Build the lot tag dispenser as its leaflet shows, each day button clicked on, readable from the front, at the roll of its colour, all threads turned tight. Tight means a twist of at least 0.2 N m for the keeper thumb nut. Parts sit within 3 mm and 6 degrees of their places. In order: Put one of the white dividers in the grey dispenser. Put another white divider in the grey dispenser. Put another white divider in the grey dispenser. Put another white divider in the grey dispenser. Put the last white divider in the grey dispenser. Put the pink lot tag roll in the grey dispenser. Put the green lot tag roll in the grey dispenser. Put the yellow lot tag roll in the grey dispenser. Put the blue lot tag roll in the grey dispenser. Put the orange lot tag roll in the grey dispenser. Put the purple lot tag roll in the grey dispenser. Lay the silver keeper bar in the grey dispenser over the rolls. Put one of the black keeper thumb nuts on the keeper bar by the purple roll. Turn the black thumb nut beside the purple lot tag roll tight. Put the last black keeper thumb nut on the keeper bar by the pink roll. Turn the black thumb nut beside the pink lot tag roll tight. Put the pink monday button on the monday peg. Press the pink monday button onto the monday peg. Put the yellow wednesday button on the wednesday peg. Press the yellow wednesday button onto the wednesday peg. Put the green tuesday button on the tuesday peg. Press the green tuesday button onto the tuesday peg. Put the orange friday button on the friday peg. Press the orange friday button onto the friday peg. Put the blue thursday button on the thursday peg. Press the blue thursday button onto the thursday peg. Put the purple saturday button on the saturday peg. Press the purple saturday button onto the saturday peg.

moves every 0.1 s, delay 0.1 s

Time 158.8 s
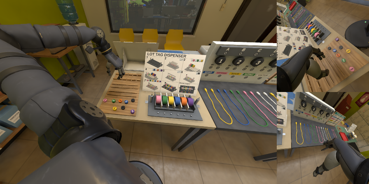C546 R632545266500600500572500569096t515488623i521606624m504606625r487607622l472604602e623535178 L464586368476597505406475523044t515483624i523424625m506424625r490460567l479461560e403523316 E546545

R500498500 L500498500
R500492500e501495501 L500492500e500492500
R500485500e501487501 L500485500e500484500
R500479499e500480500 L500480500e500478500
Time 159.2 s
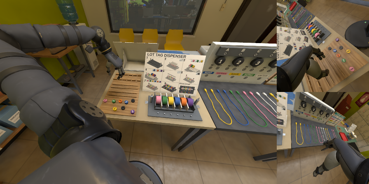C546 R632545266500600500572500569096t515488623i521606624m504606625r487607622l472604602e623536178 L464585368476597505406475523044t515483624i523424625m506424625r490460567l479461560e403524316 E546545

R500475499e500477501 L500475499e500478499
R500473500e500476502 L500473500e500478499
R499477500e500478501 L500476500e500479499
R500479500e500479500 L500479500e500480500
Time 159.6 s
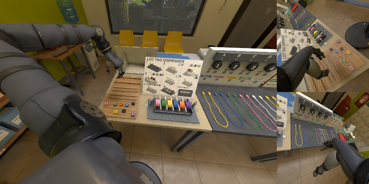C546 R632543266500600500572500569096t515488623i521606624m504606625r487607622l472604602e623536179 L464584368476597505406475523044t515483624i523424625m506424625r490460567l479461560e403523316 E546545

R500480500e500480500 L500480500e500480500
R500481500e500480500 L500481500e500480500
R500481500e500481500 L500481500e500480500
R500481500e500480500 L500481500e500480500
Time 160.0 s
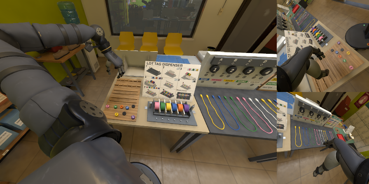C546 R632543266500600500572500569096t515488623i521606624m504606625r487607622l472604602e623535179 L464584368476597505406475523044t515483624i523424625m506424625r490460567l479461560e403523315 E546545

R500480500e500480500 L500480500e500480500
R500479500e500480500 L500479500e500480500
R500480500e500480500 L500480500e500480500
R500482500e500481499 L500482500e500480500
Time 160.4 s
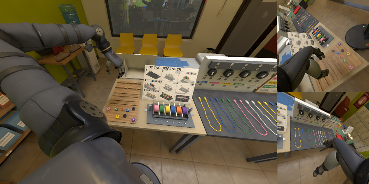C546 R632543266500600500572500569096t515488623i521606624m504606625r487607622l472604602e623535179 L464584368476597505406475523044t515483624i523424625m506424625r490460567l479461560e403523315 E546545

R500486500e500483498 L500486500e500481500
R500492500e500489498 L500492500e499488500
R500498499
hold
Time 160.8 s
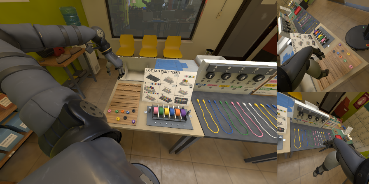C546 R632545266500600500572500569096t515488623i521606624m504606625r487607622l472604602e623535178 L464586368476597505406475523044t515483624i523424625m506424625r490460567l479461560e403523316 E546545

hold
hold
R500499501 L499500499 B501500500
B507500501
B518500505
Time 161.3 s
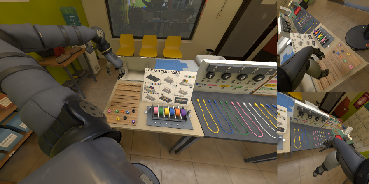C546 R632545266500600500572500569096t515488623i521606624m504606625r487607622l472604602e623535178 L464586368476597505406475523044t515483624i523424625m506424625r490460567l479461560e403522316 E546545

L502500502 B531500508
B542500510
B552501513
B559501516
